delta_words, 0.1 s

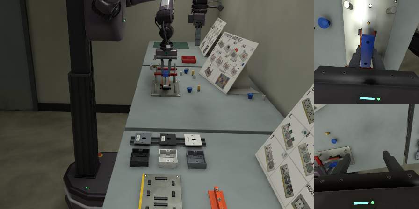R 180 234 1389, 0 100 0, -12 0 -99, 79. L 54 445 1648, 0 100 0, -100 0 2, 25. Base. Camera 1390, 1 36 93, 100 -2 0

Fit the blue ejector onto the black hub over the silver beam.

L down 3 close 25 B500500500
